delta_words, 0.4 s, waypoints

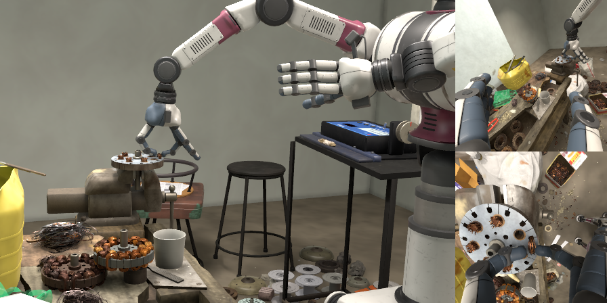R -174 332 1584, -9 100 -3, 94 9 33, 12, tips 0 -16 129, 23 101 130, 0 14 130, -23 100 131. L 141 109 1164, -90 25 34, 42 38 82, 126, tips 0 76 145, 23 -74 147, 0 -74 147, -23 -74 147. Camera 1233, 1 19 98, 100 -3 0

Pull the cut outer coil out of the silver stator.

R down 9 tipaway 0 open 1t500501499i500502498m500500500r500503497 L right 0
